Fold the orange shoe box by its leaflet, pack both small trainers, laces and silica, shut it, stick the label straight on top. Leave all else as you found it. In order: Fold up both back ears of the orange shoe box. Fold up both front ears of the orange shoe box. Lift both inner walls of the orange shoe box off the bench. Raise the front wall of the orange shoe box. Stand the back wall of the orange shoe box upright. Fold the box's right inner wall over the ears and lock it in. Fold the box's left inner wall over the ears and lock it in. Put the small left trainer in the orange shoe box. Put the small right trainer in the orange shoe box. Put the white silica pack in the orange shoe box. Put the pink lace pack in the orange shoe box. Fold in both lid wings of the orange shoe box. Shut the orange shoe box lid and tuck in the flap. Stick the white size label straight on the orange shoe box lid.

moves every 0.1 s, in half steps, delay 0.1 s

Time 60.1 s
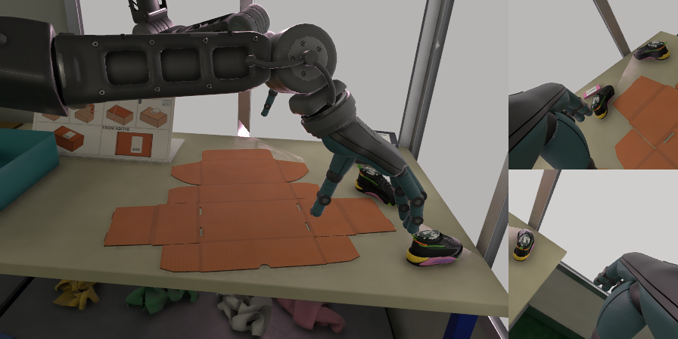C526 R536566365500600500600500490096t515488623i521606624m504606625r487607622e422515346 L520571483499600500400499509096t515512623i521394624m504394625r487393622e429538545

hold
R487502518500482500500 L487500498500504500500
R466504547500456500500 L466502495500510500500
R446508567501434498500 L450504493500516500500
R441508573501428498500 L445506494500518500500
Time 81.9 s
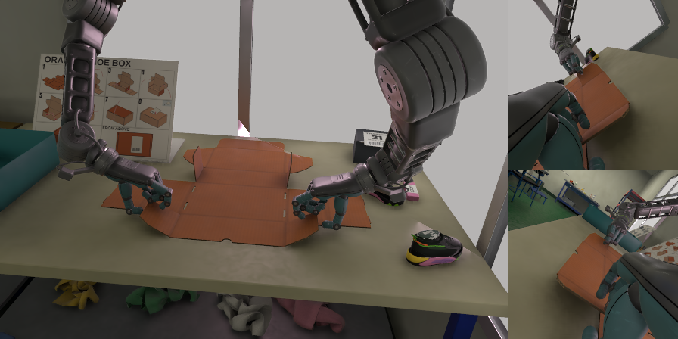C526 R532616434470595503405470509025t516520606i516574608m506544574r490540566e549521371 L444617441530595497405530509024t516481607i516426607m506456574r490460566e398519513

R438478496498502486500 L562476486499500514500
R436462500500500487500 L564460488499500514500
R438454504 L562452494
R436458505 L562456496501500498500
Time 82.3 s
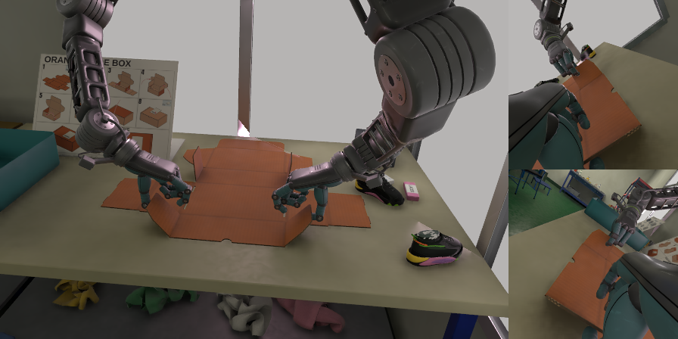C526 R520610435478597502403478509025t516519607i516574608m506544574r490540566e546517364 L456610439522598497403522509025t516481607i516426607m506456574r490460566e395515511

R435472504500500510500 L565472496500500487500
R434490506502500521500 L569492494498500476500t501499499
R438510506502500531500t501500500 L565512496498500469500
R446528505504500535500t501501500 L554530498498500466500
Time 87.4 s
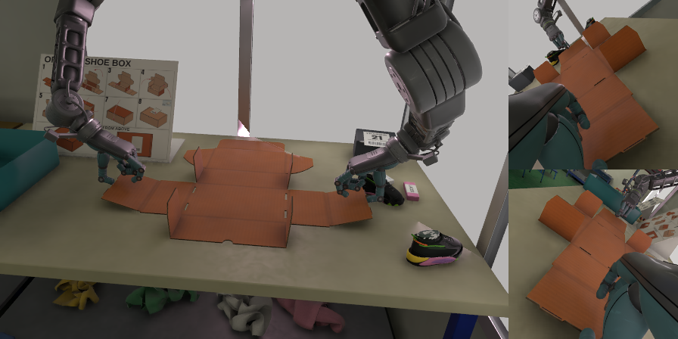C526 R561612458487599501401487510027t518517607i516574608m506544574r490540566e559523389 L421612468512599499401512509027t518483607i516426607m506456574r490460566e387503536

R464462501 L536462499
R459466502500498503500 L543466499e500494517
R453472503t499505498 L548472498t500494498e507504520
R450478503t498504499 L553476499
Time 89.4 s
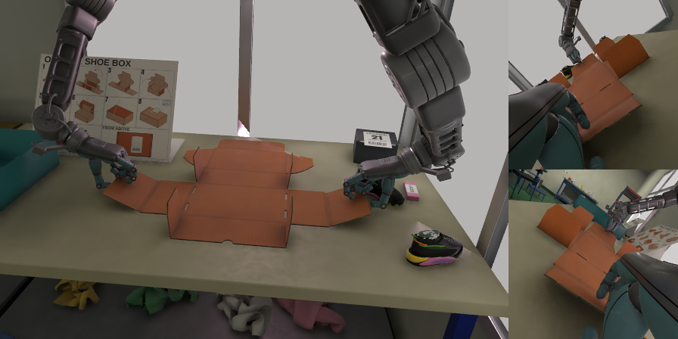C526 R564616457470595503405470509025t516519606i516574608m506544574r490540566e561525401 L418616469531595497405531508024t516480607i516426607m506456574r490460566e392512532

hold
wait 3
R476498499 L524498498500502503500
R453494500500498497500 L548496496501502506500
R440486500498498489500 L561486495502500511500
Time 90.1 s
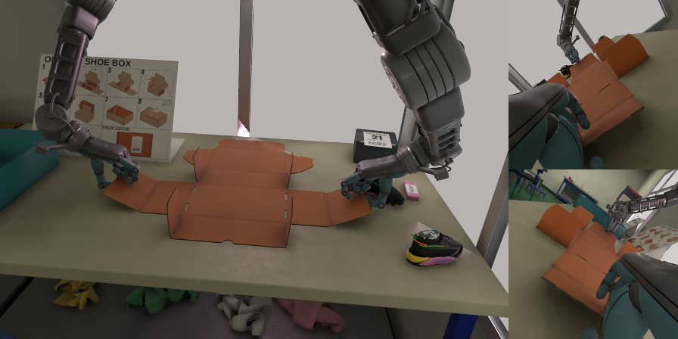C526 R560616457471596503405470508025t516519606i516574608m506544574r490540566e559525398 L422616468529596497405529509024t516480607i516426607m506456574r490460566e392511533

R445476504499500482500 L556476494501500518500
R440476503498500479500 L558474496502500524500
R436484505499500477500 L562482496502500524500
R434492506498500479500t500501500 L568490496502500521500t501500500
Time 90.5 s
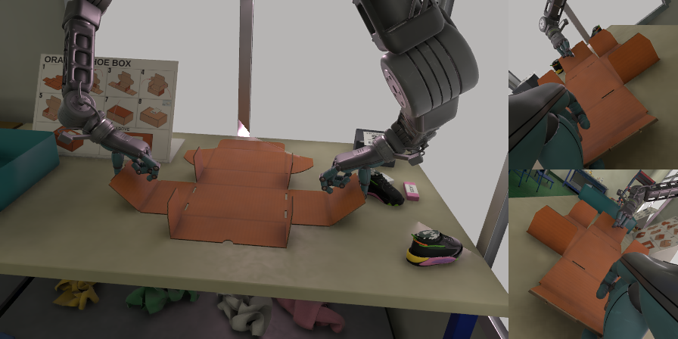C526 R549612458485599501402485508025t517519606i516574608m506544574r490540566e556524387 L433612467514599499401514509025t516481607i516426607m506456574r490460566e389507536

R436492505499500482500 L565492496500500517500
R453476503500500487500 L550476497500500513500
R469456502500500490500t500501500e507484473 L530456497502500511500
R474446501498500489500 L524444498502500511500t500498499e492482514
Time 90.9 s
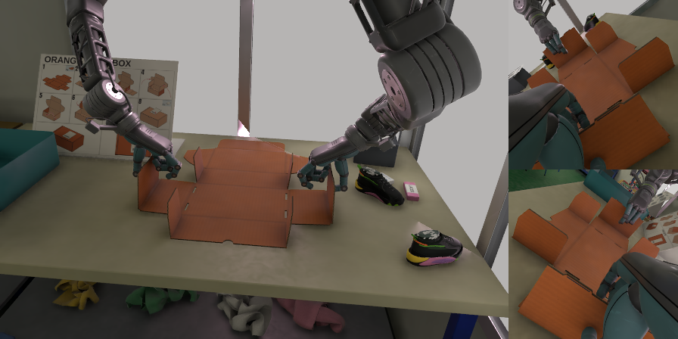C526 R540607459496600500400496509026t517518607i516574608m506544574r490541566e554523381 L442607466504600499401504510026t517482607i516426607m506456574r490459566e387504535

R469446502500500487500 L531446498500498513500e498490513
R462450504499500484500t500503499 L541452498502498514500e504502511
R455454504499500484500 L547456497503498517500t500497498e509514504
R448462504497500483500t500504498 L554462498503500520500t500496498e514522495
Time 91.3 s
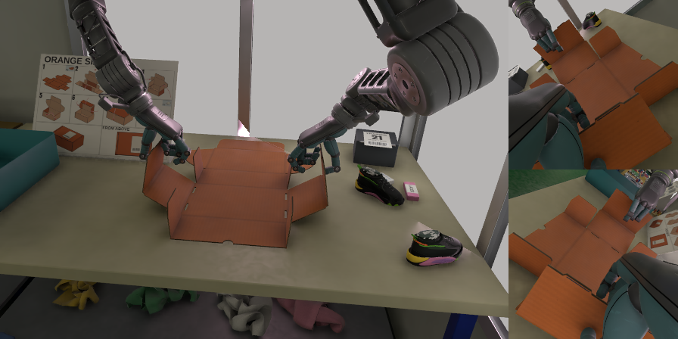C526 R533596460507600500401507509026t517518607i516574608m506544574r490541566e555520377 L449597466493600500401493509026t517483607i516426607m506456574r490459566e388504538

R448470504497500483500 L554470498501500518500t499496498e512522484
R463482503498500489500 L537482497502500511500t499495498r500502500e509516484
R487496500498500499500t500504498 L513496500502498501500
R521504498499500514500r500498500 L480504503501498486500
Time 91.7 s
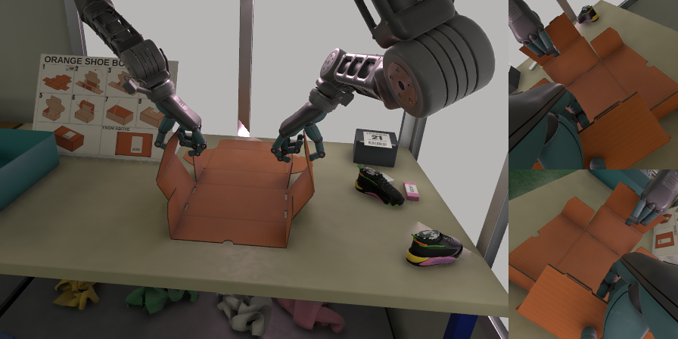C526 R526592460516599499402516508025t517519606i516574608m506544574r490541566e553521376 L456592465484599501402484510025t517481606i516426607m506456574r490459565e389507536

R545506496500500527500 L455506507500498473500
R559504494501500536500t500503499 L441506506498498466500t499496498
R561498495502500534500 L438500504498500466500r501501501
R560484497503502527500r501500501 L442486502497500473500t500498499e501484536
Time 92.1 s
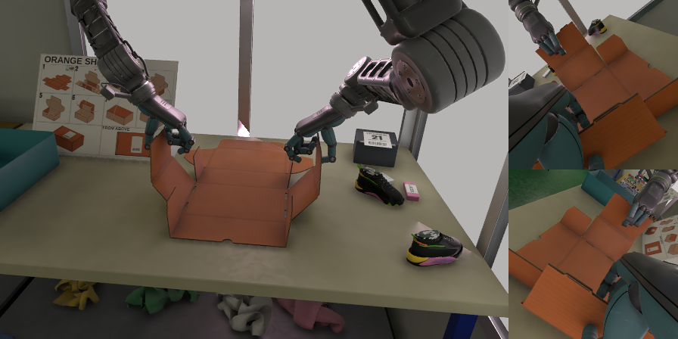C526 R535592459495600500400495508023t517522605i516574608m506544574r490539566e557519377 L447592466504600500400504509022t517478605i516426607m506456574r490461566e387501541

R554468498503502520500 L447468501498500479500t501500500e506488539
R547450497502500511500t499499501r500501500 L456450505t500502501r500499500e506484542
R537440490t499498501 L468440503t500503502e506482539
R511454448 L511444498500500500500e505492524
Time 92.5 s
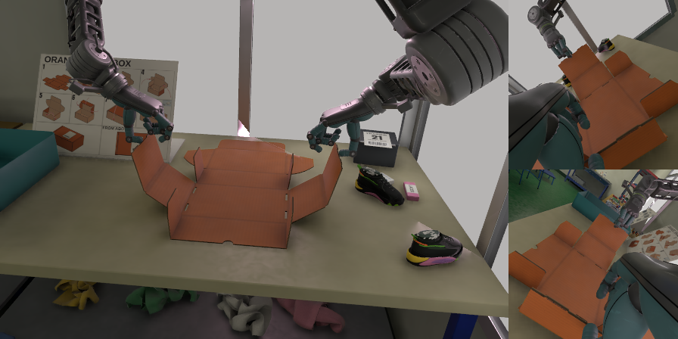C526 R544583458486599502401486508023t516521606i516574608m506544574r490540566e561515375 L438583467513599499401513509023t517479606i516426607m506456574r491460566e388497549

R483476403t500498500 L559460491e504508501
R458500375t500499500 L595482486
R445512380 L604502487
R434526391499500502500 L606516491502498501500
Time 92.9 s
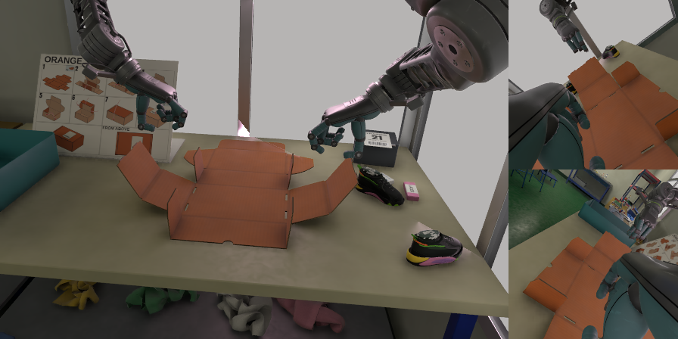C526 R538581437486599501401486508024t516520606i516574608m506544574r490540566e558502358 L453579465513599499401513509024t517480607i516426607m506456574r491460567e389501547

R426532395 L602524491502496501500
R423538399 L594536490505492504500
R425542407 L585550493508486506500
R428556426 L576566494511480508500
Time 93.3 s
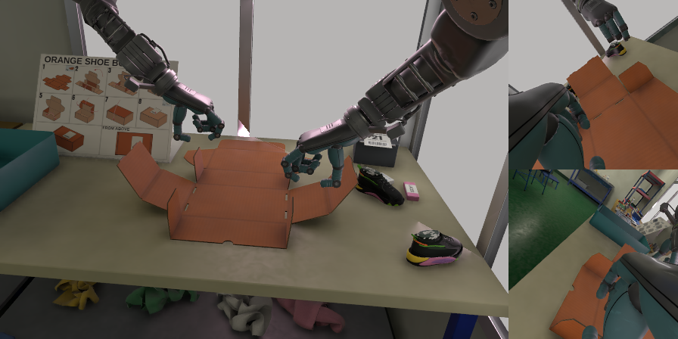C526 R522589417486599501401486509024t516520606i516574608m506544574r490540566e553491347 L472586463511599503401511504024t517480607i516426607m506456574r491460567e393512535

R432574450 L567578497512478511500
R437596481 L562586501515474514500e544548403
R443604500 L556584502515474514500
R462572504 L537554497510482510500
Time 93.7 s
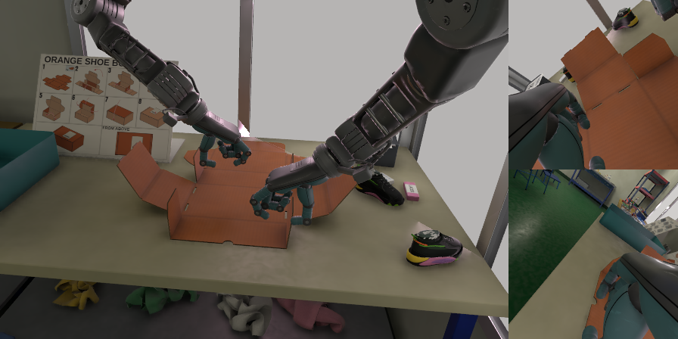C526 R509607411485599501401485509024t516520606i516574608m506544574r490540566e547500349 L485603463501599514401503487024t517480607i516426607m506456574r491460567e402522516

hold
L502502501500500500500
hold
hold
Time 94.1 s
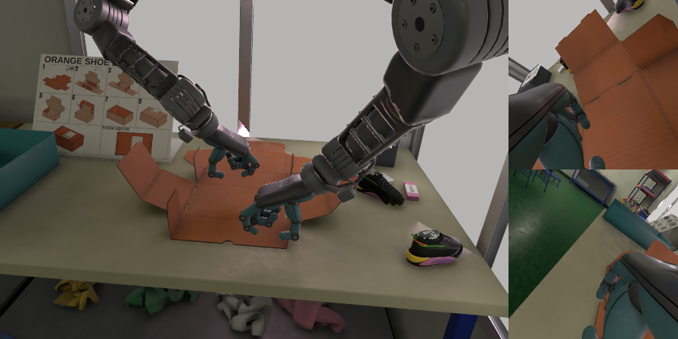C526 R508610411486599501401486509024t516520606i516574608m506544574r490540566e545503350 L486605463499599516401501485024t517480607i516426607m506456574r491460567e404524513

hold
R500510503 L500532497
R502518507 L501562496501500498500
R501524508 L502574497
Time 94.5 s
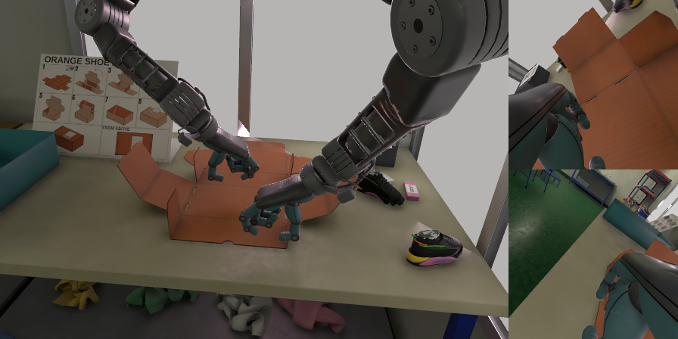C526 R508612412486599501401486509024t516520606i516574608m506544574r490540566e545505351 L486611462499599516401502485024t517480607i516426607m506456574r491460567e406525512

R501522508501500498500 L502564497
R502524507 L500554500
R503522510 L500542500
R503514522 L500524500
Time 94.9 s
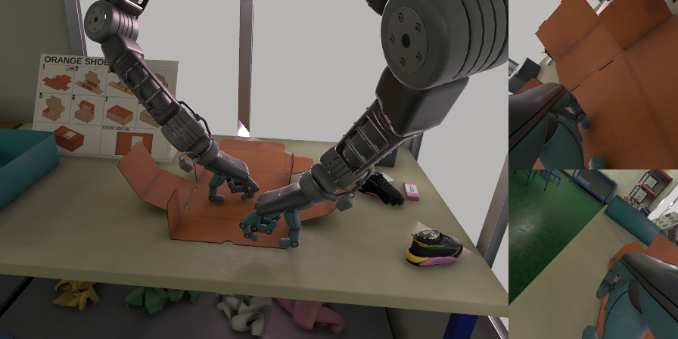C526 R508617414486599501401486509024t516520606i516574608m506544574r490540566e544508353 L487622462500599516401502485024t516480606i516426607m506456574r491460567e411528510

R505500534
R507482535500502503500
R505468526500500507500 Lt502501501
R505460524501500508500 Li500500502
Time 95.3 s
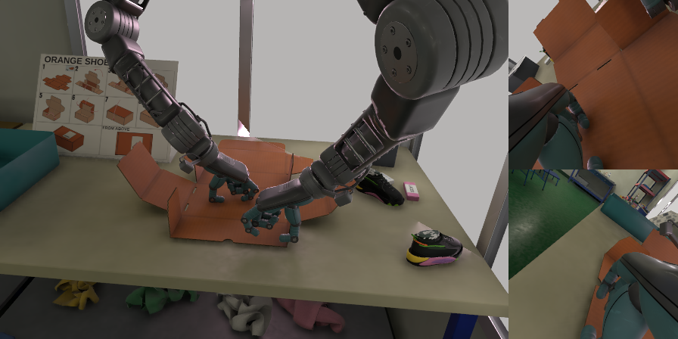C526 R508614419484599501402484509025t519520606i516574608m506544574r490540566e544510355 L487622461499599515401501485023t515480606i516426606m506456574r491460567e411528510

R507458525503500510500
R507458528503500510500 Lt503501501
R506458532500500510500t496500500
R507460535500498510500t495500500 Lt504501502i500500503
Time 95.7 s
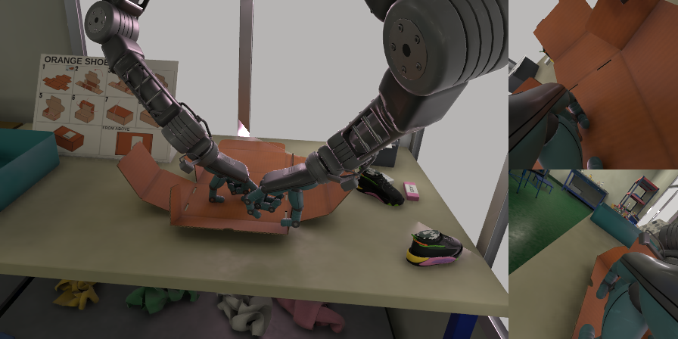C526 R509607423477597502403477510024t520520606i516574608m506544574r490540566e546509355 L487622461499599515401502485024t515480606i517426606m506456574r491460567e411528510

R509462539503498510500
R508468543501498508500t494500500
R507472545501500506500 Lt505501502
R506478549502500504500t494499500
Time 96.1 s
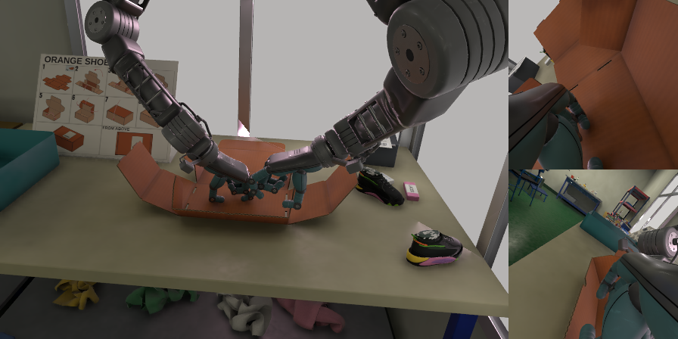C526 R510600431472596502404472510024t519520606i516574608m506544574r490540566e547510358 L487622461500599515401502485024t515481606i517427607m506456574r491460567e411528510

R506482549t494499500 Li499499503
R505490551 Li499498503
R505496551t495499500 Lt506501502
R505500551
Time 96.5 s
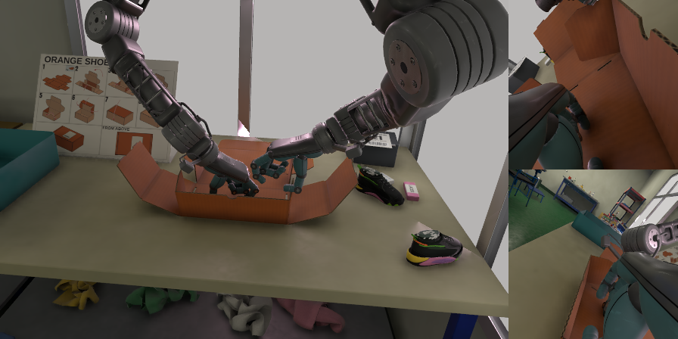C526 R511597440472596503405471509024t515520606i516574608m506544574r490540566e548515363 L487622461500599515401502485024t515481606i517427607m506456574r491460567e411528510

R503504550
R503508550t498498500 Li499497503
R502512544t499498500 Lt506500502
R503508530t500498500 Lt507500502
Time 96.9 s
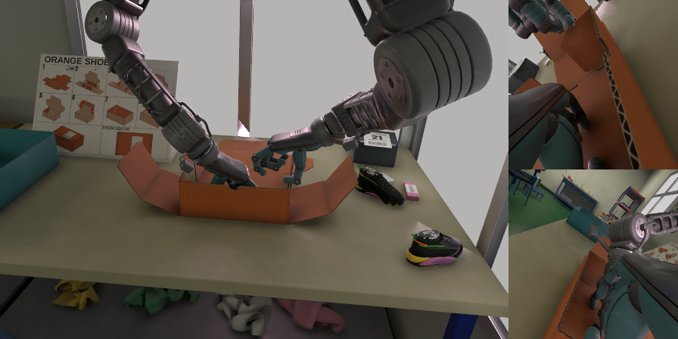C526 R511598450471596503405471509025t513519606i516574608m506544574r490540566e548520370 L487622461500599515401502485024t515481606i517427607m506456574r491460567e411528510

R501504508t499499500
R501496486 Li499496503
R500488470
R499480462t501500500
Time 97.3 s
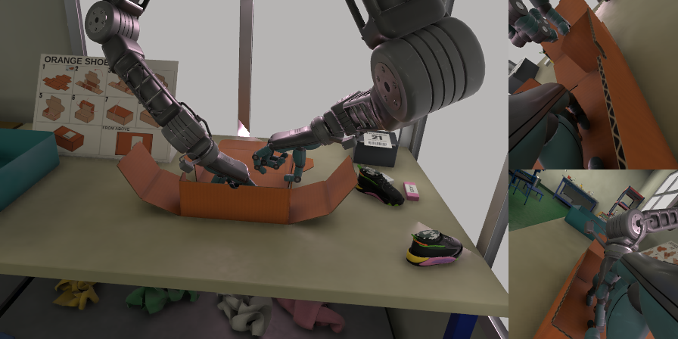C526 R511597449472596503405471509025t513519606i516574608m506544574r490540566e548520369 L487622461500599515401502486024t516481606i517427607m506456574r491460567e411528510

R497476460
R499470462t503500500 Li499495503
R500464460t504500500
R500458460 Li499495504
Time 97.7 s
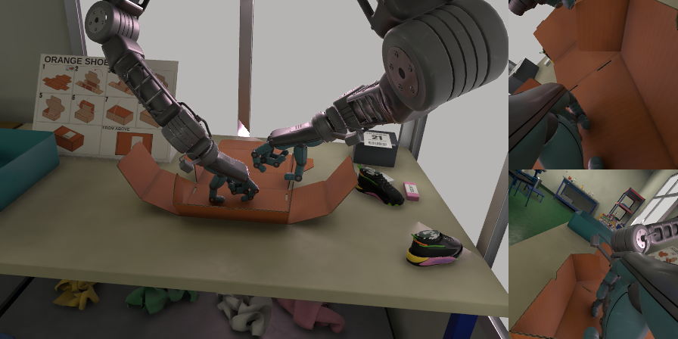C526 R511591441472596503405471509025t516519606i516574608m506544574r490540566e549513362 L487622461500599515401502486024t516480606i517427607m506456574r491460567e411528510

R497458463t501500501
R499472477t499500501 Lt506500503
R500490490t499500500 Lt505500503i499494504
hold
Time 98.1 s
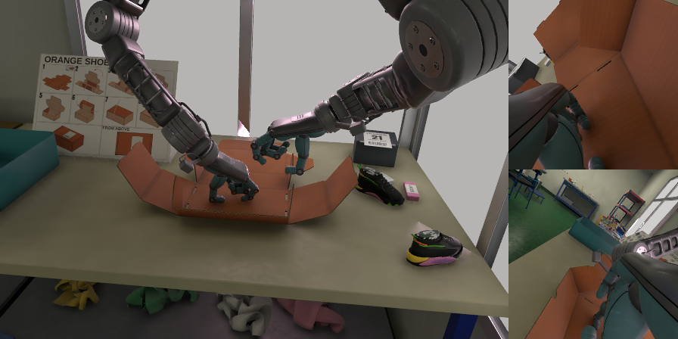C526 R510586436471596503405471509025t517519607i516574608m506544574r490540566e550507357 L487622461500599515401502485023t516480606i517427607m506456574r491460567e411528510

hold
R508504550499500494500
R514510602498500489500
R518512637499500484500 Li499493503
